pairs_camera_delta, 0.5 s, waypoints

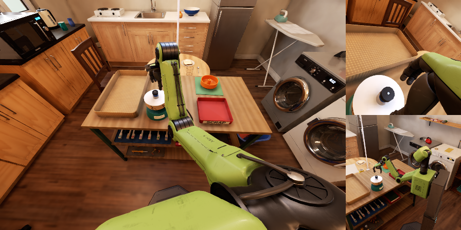R -85 -167 615, 0 62 79, -50 -68 53, 63, tips 15 8 125, 23 86 126, 6 86 125, -10 40 66. Base. Head -15 52. Camera 632, 0 -62 -79

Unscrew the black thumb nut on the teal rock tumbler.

position x=+0 y=+0 z=+0 rotation rx=+0.0 ry=-0.3 rz=-0.2 grip=+1 thumb thumb_x=+0 thumb_y=-1 thumb_z=+0 index index_x=+0 index_y=-1 index_z=+0 middle middle_x=+0 middle_y=+0 middle_z=+0 ring ring_x=+0 ring_y=+0 ring_z=+0 | base forward=+0 left=+0 turn_left=+1.9 | head pan=+0.0 tilt=-0.1
